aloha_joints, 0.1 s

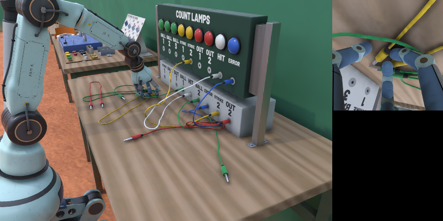R joints -15 -1 113 6 31 -117, 491 145 18, 37 21 -91, -58 81 -5, 26, tips 0 -35 147, 11 6 146, -14 8 146. Torso joints 18. Base. Camera 113 -923 473, 35 83 -43, 91 -41 -3
[-0.258, -0.015, 1.969, 0.102, 0.534, -2.041, 0.19, 0.000, -0.035, 0.147, 0.011, 0.006, 0.146, -0.014, 0.008, 0.146, 0.018, 0.000, 0.000, 0.000]

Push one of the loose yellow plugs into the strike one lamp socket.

[-0.258, -0.009, 1.972, 0.104, 0.531, -2.042, 0.29, 0.000, -0.036, 0.147, 0.030, 0.014, 0.152, -0.014, 0.008, 0.146, 0.018, 0.000, 0.000, 0.000]
